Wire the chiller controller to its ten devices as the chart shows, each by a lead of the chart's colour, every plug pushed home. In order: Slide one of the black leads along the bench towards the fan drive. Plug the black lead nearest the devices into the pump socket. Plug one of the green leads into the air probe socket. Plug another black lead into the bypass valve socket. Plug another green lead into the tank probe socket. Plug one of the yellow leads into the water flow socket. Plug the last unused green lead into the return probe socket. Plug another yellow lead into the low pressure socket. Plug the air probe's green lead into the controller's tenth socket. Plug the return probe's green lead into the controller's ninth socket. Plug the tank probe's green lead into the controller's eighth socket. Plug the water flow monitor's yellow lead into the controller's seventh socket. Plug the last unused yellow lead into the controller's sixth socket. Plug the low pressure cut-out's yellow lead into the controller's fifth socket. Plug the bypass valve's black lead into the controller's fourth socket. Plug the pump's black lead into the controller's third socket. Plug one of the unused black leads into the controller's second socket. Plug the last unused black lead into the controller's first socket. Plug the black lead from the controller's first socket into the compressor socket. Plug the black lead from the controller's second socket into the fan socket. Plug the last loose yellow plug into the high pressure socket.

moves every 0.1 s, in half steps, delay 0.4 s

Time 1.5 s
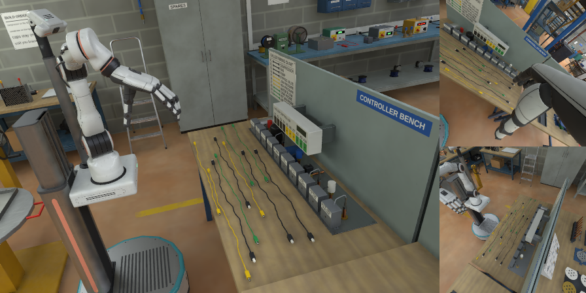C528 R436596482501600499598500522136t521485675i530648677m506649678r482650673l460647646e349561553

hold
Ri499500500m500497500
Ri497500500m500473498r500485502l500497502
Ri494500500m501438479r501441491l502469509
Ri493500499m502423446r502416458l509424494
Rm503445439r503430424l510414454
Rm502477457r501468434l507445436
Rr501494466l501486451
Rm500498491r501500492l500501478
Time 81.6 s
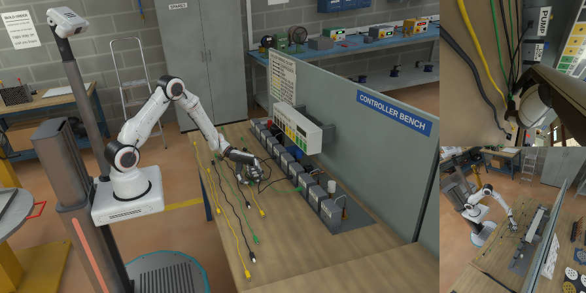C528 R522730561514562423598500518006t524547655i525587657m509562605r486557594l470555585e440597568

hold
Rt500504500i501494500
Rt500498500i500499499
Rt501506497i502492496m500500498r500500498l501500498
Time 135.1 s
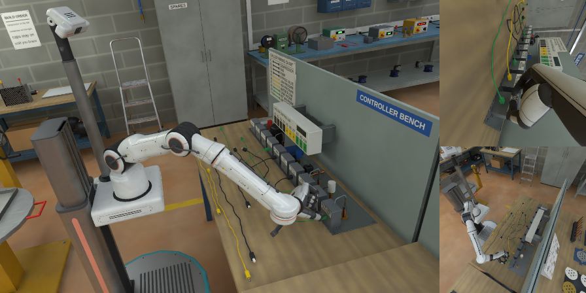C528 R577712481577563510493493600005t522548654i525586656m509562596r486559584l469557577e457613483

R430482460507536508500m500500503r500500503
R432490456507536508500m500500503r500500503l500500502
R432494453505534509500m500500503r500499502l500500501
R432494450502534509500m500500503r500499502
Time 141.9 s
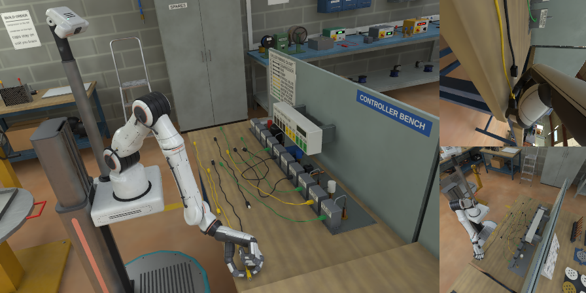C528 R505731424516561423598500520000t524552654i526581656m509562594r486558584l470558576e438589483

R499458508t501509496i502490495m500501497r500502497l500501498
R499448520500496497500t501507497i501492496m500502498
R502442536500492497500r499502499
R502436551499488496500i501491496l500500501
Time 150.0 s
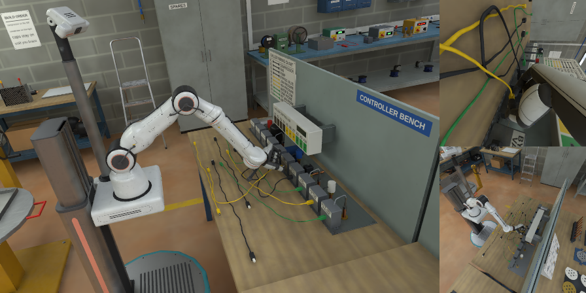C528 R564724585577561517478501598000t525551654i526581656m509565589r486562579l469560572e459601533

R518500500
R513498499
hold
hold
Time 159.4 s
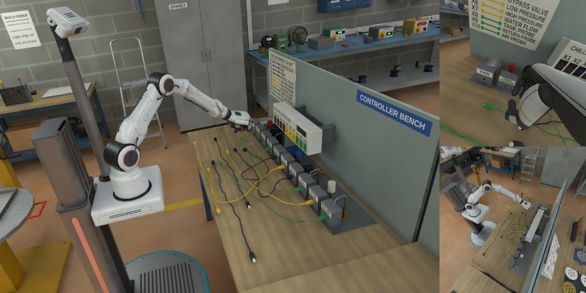C528 R520710675506592538599489510003t524549654i525585657m509562605r486557594l470555584e430596577

R497504500
hold
hold
R499498498
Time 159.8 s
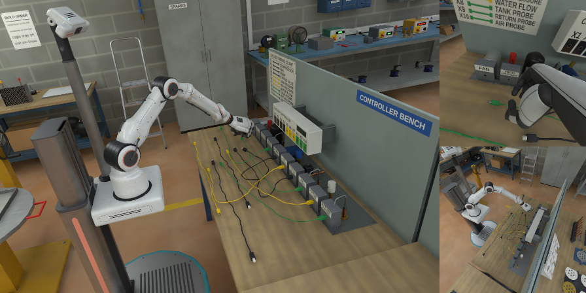C528 R519717677500590543600499502003t524549654i525585657m509562605r486557594l470555584e432600579

R499498498
R497500503t501499500i500501499
R496502511501502502500
R497508527501504502500
R497514545502506499500t500499500
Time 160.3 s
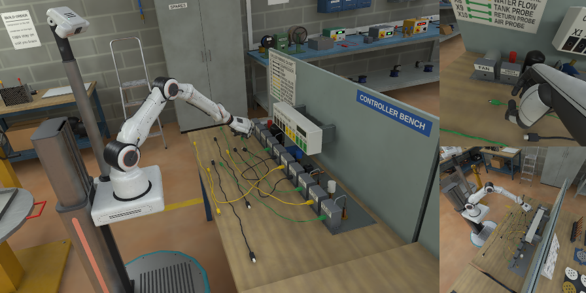C528 R519717677500590543600499502003t524549654i525585657m509562605r486557594l470555584e432601579

R495518549502506499500
R496520544
R498522528500504500500
R499526514
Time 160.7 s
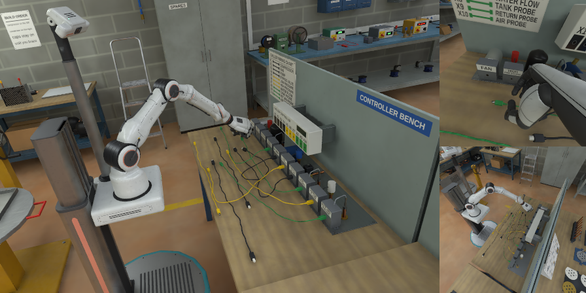C528 R519719683500590544600500500005t525548654i526585656m509562606r486557594l470555584e432605582

R498526504
R499526498
R499524498
R500520500502500499500
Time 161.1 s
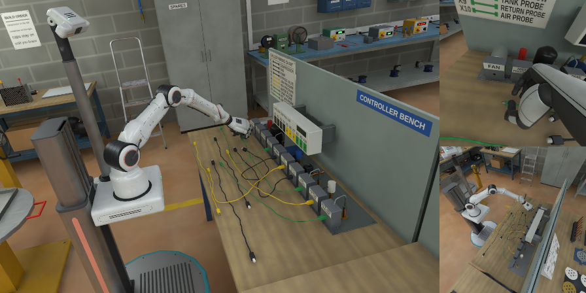C528 R518725690501590544600500497005t525547654i526585656m509562606r486557594l470555584e433613587

R499512498
hold
hold
hold
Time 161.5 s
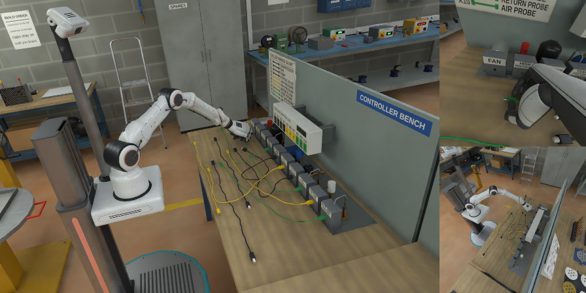C528 R518731691501590544600500497005t525547654i526585656m509562606r486557594l470555584e434617589

R499498498
hold
R500500497
R500502497
R499504498
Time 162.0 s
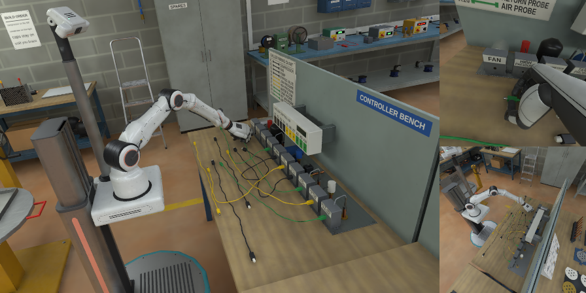C528 R518732690501590544600500497005t525547654i526585656m509562606r486557594l470555584e434617589

R497502497t500503500i500498500
R497500497t500505500i500496500
hold
Rt499499500i500499500
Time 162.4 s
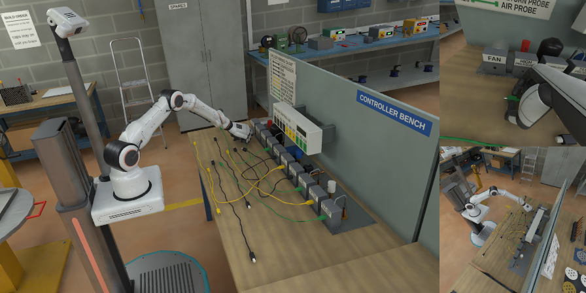C528 R518733691501590544600500497005t525547654i526585656m509562606r486557594l470555584e434618589

Rt500505497i501494497m500500498r500500498l501500499
R499502498t501513494i502487493m500499495r500500496l501501496
R499502498t502519491i504482490r500500496
R499502498m500500495r500500496l501501496
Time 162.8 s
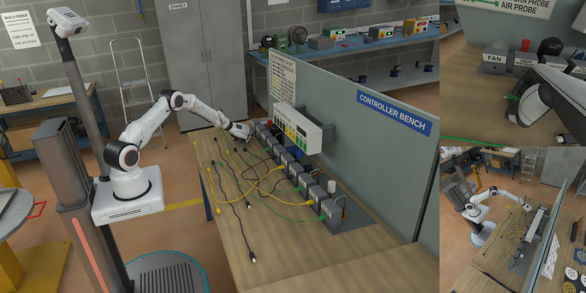C528 R518733691501590544600500497001t525550654i525583657m509562605r486557594l470555584e434618589

Rt502519491i503482490m500500495r500500496l501501497
Ri500482490r500500496l501501497
R500502497m500500496r500501496l500501497
R499504496m500500496r500501496l500501497
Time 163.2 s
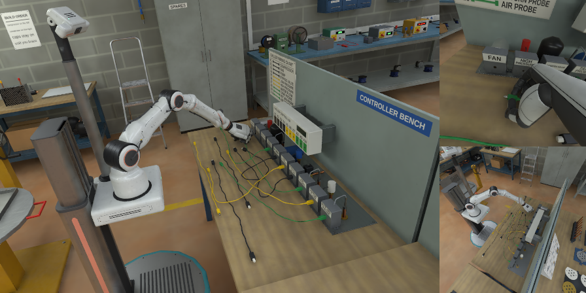C528 R518733691501590544600500497000t526552653i530582656m509561600r486557589l470556580e434619589

hold
Rm500501496r499501496l500501497
hold
R499496498
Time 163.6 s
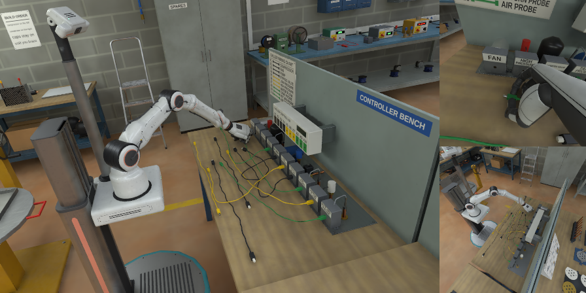C528 R518733690501590544600500497000t526552653i530581656m509562594r486558584l470558576e434619589

R499490498m500502498r500502498l500501499
R499482498t501517492i499483491
R499466496t501512494i499487493m500502498r500502498l500501498
R498452491500502500500t501508497i499491496m500501498r499502498
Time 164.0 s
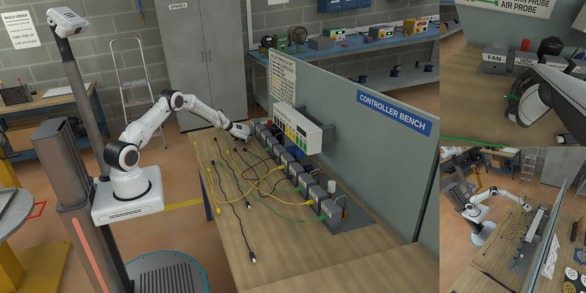C528 R518733690501590544600500497000t526552654i530581656m509562591r486559581l469559573e434619589

R500438484499506498500t502509496m500500499
R499430477499508498500
R498418467499512498500t502511494i502489494m500499501l501499501
R499408459500516497500t502513493i503487493r500500501
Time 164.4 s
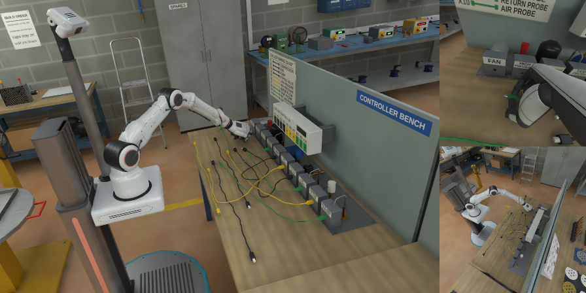C528 R518727690502590544600500496000t525552654i526582656m509565588r486561579l469560571e433614588

R499402453499518496500t502515493i503485492
R501406449499518496500t502517492i503484491
R503414439497520497500t502519490i503482489
R508426427496522498500
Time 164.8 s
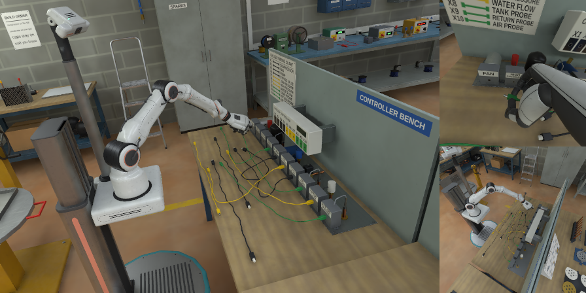C528 R519710684508589544599498487000t526552654i526582656m509564588r485561579l469560572e428601582

R514442413493524498500
R518460405493526498500
R519474401492526499500
R522482398490526501500
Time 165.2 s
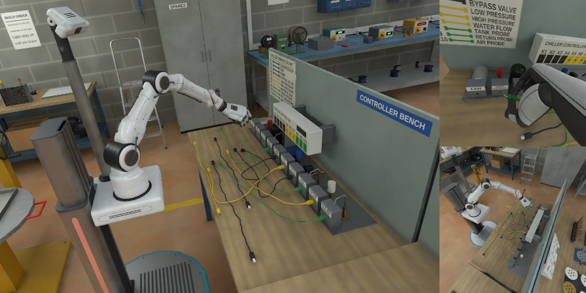C528 R520691671517589542596495472000t526552654i526582656m509564589r486561579l469559572e423589574

R524488397490528501500
R522490398492528499500
R521488399492526499500
R523488395490528498500
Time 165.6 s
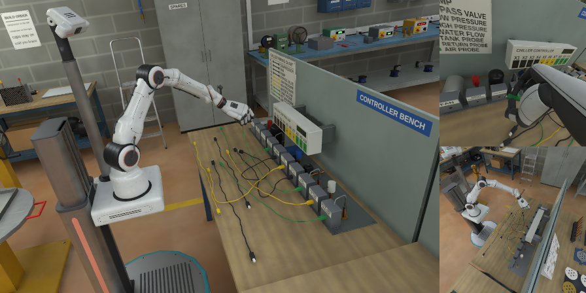C528 R525685650525591533589492455000t526552654i526582656m509564589r486561579l469559572e421582567

R524488397490528498500
R524490397490528498500
R524488397490528498500
R522490398489530496500
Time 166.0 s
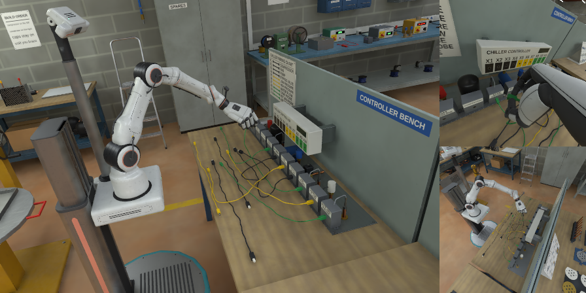C528 R529683630530592525580490441000t526552654i526582656m509564589r486561579l469559572e421579563

R522490398490530495500
R524490400490528495500
R524488397490528495500
R524488397490530495500
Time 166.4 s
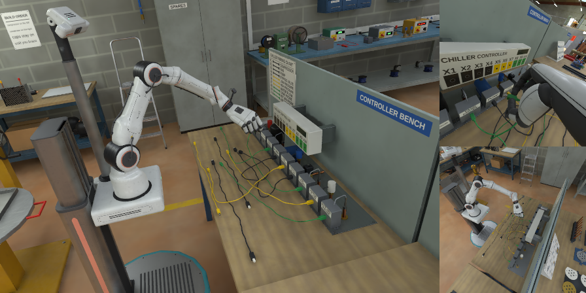C528 R536681605537592511564483425000t526552654i526582656m509564589r486561579l469559572e422577557

R524490397490530495500
R525490401490530495500
R535494406489530494500
R545502415489530494500
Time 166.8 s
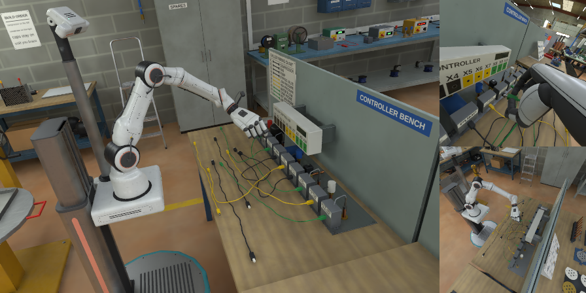C528 R541679583541591498546477414000t526552654i526582656m509564589r486561579l469559572e426577554

R557512432491528492500
R564518449494524490500
R565522465494520490500
R560520474495516488500
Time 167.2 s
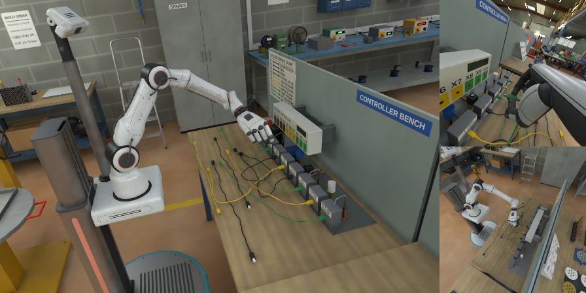C528 R549678562542589483526470408000t526552654i526582656m509564589r486561579l469559572e433581553

R542516484496510490500
R525510489499506493500
R510502496
hold
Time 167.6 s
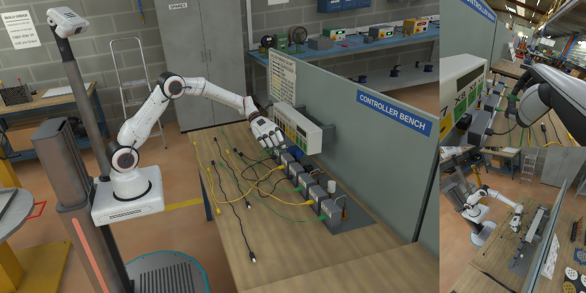C528 R563683553544585472509465407000t526552654i526582656m509564589r486561579l469559572e446594556

Rt501517491i503483491
R499498498499500498500t500513494i502487494m500501499r500501499l500500499
Rt500508496i502492496m500501498r500501498l500501499
Rm500500499r500501499
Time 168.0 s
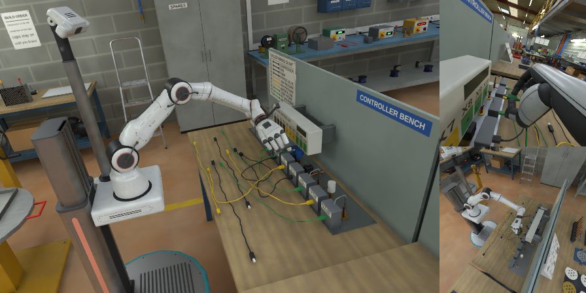C528 R566684552545584471505465407000t526552654i526582656m509564589r486561579l469559572e449598556

Rt500508496m500500501l501500500
Ri501492496
R504498499500496500500
R511498501501492502500
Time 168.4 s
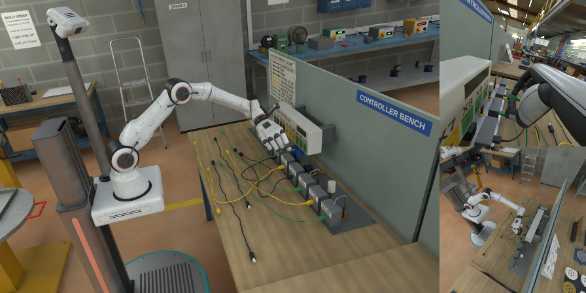C528 R566684552546584470505464407000t526552654i526582656m509565587r486562578l468560571e449598556

R518498503500486503500
R527498506498482501500t500509496i502491496m500499500r500499500l501500501
R529500506500484500500t500511495i502489495
R529500506501486502500t501513493i503487493
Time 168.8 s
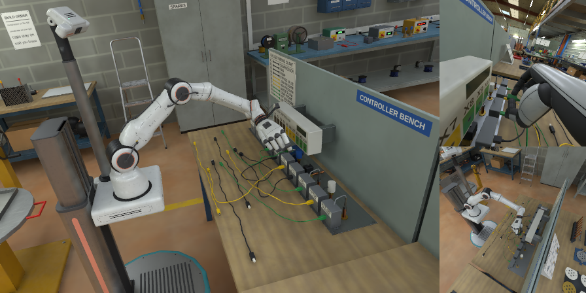C528 R567684552546584471507464407000t526552654i526582656m509565589r486562579l469560571e449598556

R527498506t501515492i503486492
R524496503502494499500t501517491i503484490
R517498501t501516492i502484491
R511498501t501517492
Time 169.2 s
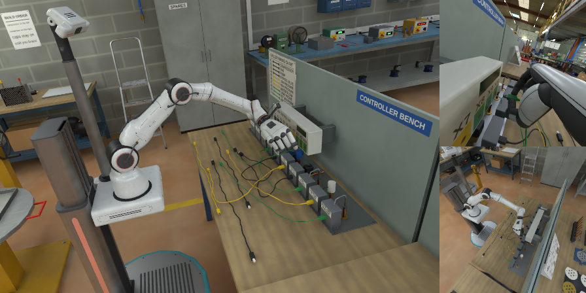C528 R574685554548585476519464409000t525552654i526581656m509564589r486561579l469560572e450599555

R507498502t501516492
R506498500t501512494i502488494m500501499r499501499l500500499
R504498499t500508496i501492496
R504498499500502500500t501509496i502491496
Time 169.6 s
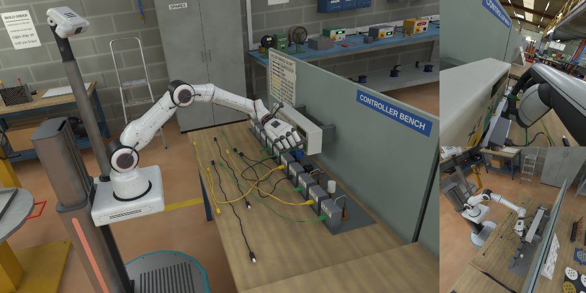C528 R579684555548585478521464409000t525552654i526581656m509564589r486561579l469560572e452601555

R506498500t501511495i502489494m500500501l501500501
R507498502500502500500t502513494i502487493m500499501r500500501
Rt503515493i503485492
Rt504517492i503483491
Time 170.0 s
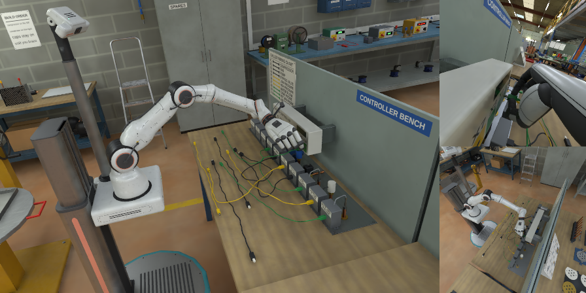C528 R580684555548585477520464409000t524552654i526582656m509565588r485562578l468560571e453602556

Rt505519491i504482489
hold
R503498500
R498496501i500481489
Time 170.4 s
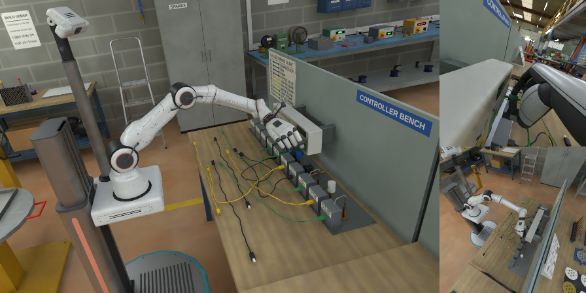C528 R580684555548585477519464409000t523552654i526582656m509564589r485562579l469560572e453603556

R494496500
R489496496
R486496493
Rt505515492i503485491r500500499
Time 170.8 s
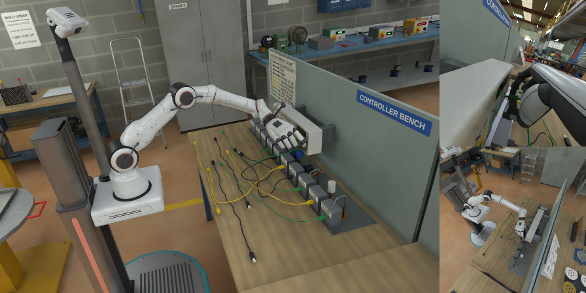C528 R580684555548585477519464409000t523553653i529582656m509564589r485562579l469560572e453603556

R496498498t504510495i502489494m500501498r500501498l500500499
Rt504508497i502492496m500501499
Rr500500499
R497498497t502508496l501500501
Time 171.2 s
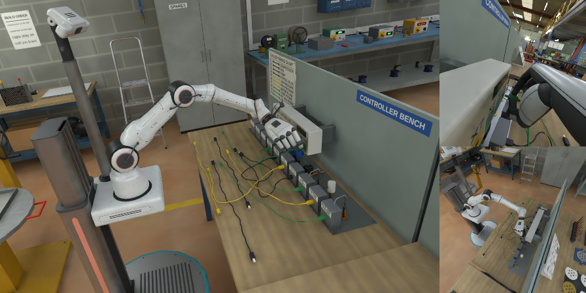C528 R578684555548585477519464409000t524552654i526582656m509564589r485562579l469560572e452601556

hold
hold
Rm500499501r500500501
hold
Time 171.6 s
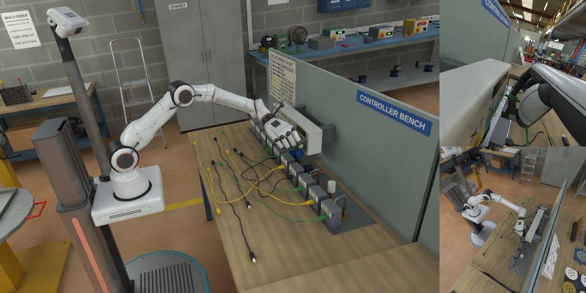C528 R578684555548585477519464409001t526551654i526582656m509565588r486562578l468560571e452601556

hold
R499498498500496500500
R500498500500494503500
R502498499500492503500
R502498499500490503500
R502498499500492503500
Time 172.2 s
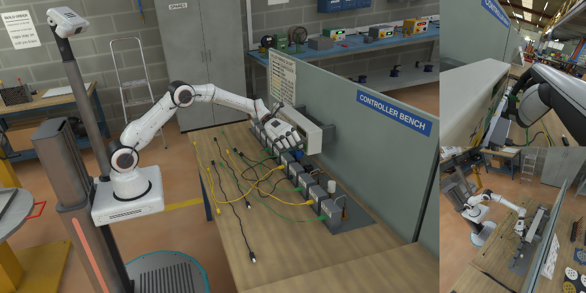C528 R578684555548585477519464409000t525551654i526582656m509564589r486562579l468560572e452601556

R502498499
R504498499
R504498499
R504498499
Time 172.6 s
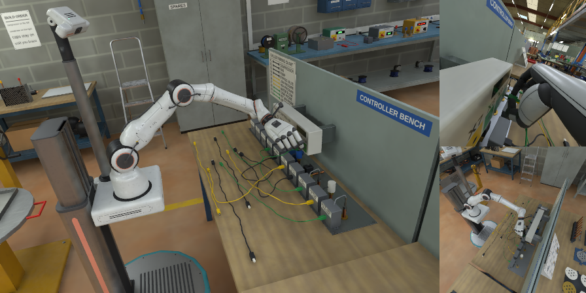C528 R579684555547586479526464411000t525551654i526582656m509564589r486562579l468560572e451599554

R502498499
R500498500
hold
hold
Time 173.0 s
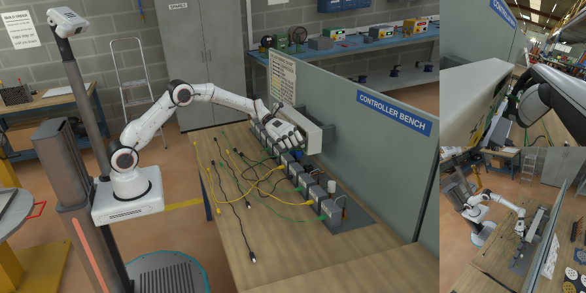C528 R580684556547586480527464411000t526551654i526582656m509564589r486562579l468560572e451600554

Rt502512495i501489495
R502498499t503514494i502487493
Rt503516492i503486492
R502498499t502513493i502488493
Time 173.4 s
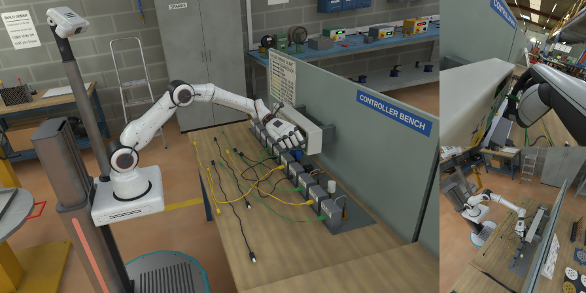C528 R580684556547586480527464411000t526551654i526582656m509564589r486562579l468560572e452600554

Rt502515492i502486492
Rt503517492i502484491
Rt504519490i504482490
hold
hold
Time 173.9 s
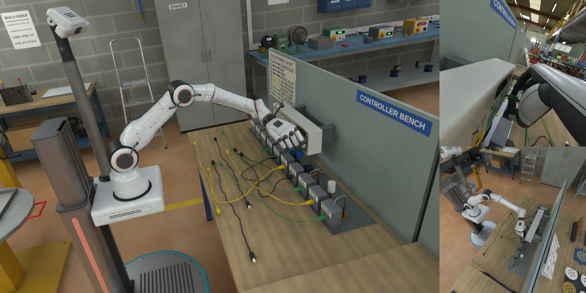C528 R581684556547586480527464411000t525552654i526582656m509564589r486562579l468560572e452600554

R504498507500502500500t502517491i497480488
R505498509500506500500
R506500510500510500500
R509500508500512500500t505517491
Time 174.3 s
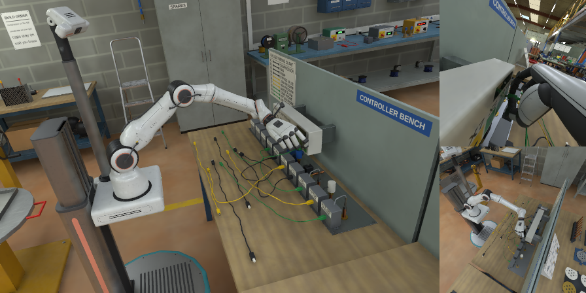C528 R581684554547586480526464410000t526553653i534582657m509564589r486562579l468560572e452600554

R512500508500508500500
R515500508t504517491i500481489
R517500507
R517500507
